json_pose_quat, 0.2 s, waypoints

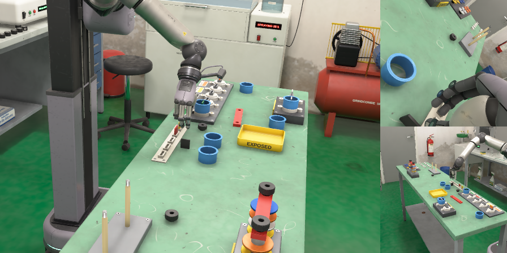R 418 -495 79, 0 0 -100, -7 -100 0, 14, tips 13 26 104, 20 53 105, 5 53 105, -8 34 56. Base. Camera 579 -1645 576, -12 91 -40, 99 16 6
{"arm": {"position": [0.418, -0.495, 0.079], "rotation": [0.000, 0.999, -0.037, -0.001], "gripper": 0.014, "thumb": [0.013, 0.026, 0.104], "index": [0.020, 0.053, 0.105], "middle": [0.005, 0.053, 0.105], "ring": [-0.008, 0.034, 0.056]}, "base": [0.000, 0.000, 0.000]}

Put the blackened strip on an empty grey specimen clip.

{"arm": {"position": [0.420, -0.495, 0.036], "rotation": [-0.004, 1.000, -0.031, -0.004], "gripper": 0.013, "thumb": [0.013, 0.028, 0.104], "index": [0.020, 0.051, 0.105], "middle": [0.005, 0.051, 0.105], "ring": [-0.008, 0.034, 0.055]}}
